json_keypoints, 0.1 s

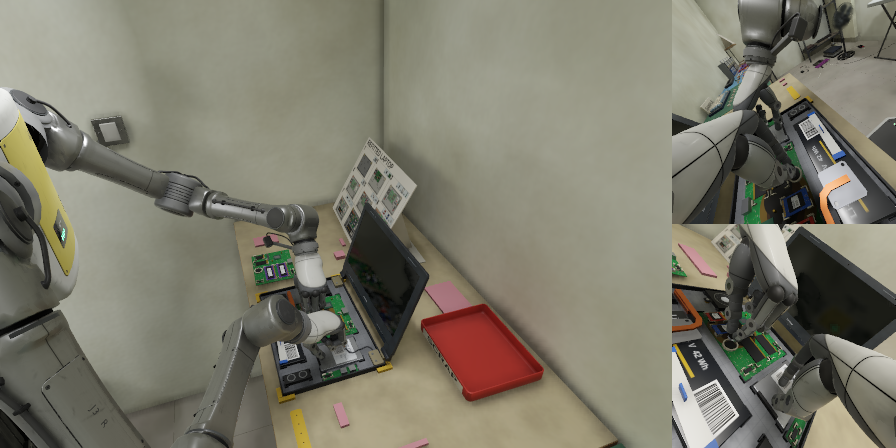R 519 -150 878, 10 2 -99, 98 17 10, 5, tips 16 36 134, 17 66 136, 7 47 80, -11 43 71. L 528 -38 897, -10 -3 -100, 18 98 -5, 0, tips 17 -42 134, 18 -58 136, 7 -49 69, -11 -46 61. Base. Camera 248 -741 1602, 40 76 -52, 86 -50 -6
{"right": {"points": [506.7, -152.1, 997.8, 506.4, -151.8, 877.2, 530.6, -147.5, 879.7], "thumb": [16.1, 35.6, 134.2], "index": [17.0, 65.9, 135.5], "middle": [7.1, 47.2, 80.4], "ring": [-11.0, 43.5, 71.5]}, "left": {"points": [539.3, -34.0, 1016.3, 529.8, -27.8, 896.5, 526.1, -47.4, 897.4], "thumb": [17.1, -42.1, 134.3], "index": [17.6, -58.4, 135.6], "middle": [6.9, -48.8, 68.7], "ring": [-10.8, -46.2, 61.2]}, "base": [0.0, 0.0, 0.000]}

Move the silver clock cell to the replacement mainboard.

{"right": {"points": [504.5, -152.1, 988.1, 498.7, -153.0, 866.9, 534.2, -146.7, 870.6], "thumb": [14.2, 24.0, 136.2], "index": [16.8, 66.2, 135.8], "middle": [7.1, 47.2, 80.5], "ring": [-11.0, 43.5, 71.6]}, "left": {"points": [538.0, -13.6, 1032.4, 528.4, -7.3, 912.5, 524.7, -26.9, 913.5], "thumb": [17.2, -49.2, 132.1], "index": [18.4, -51.5, 133.3], "middle": [6.9, -48.3, 68.3], "ring": [-10.8, -46.1, 61.2]}}
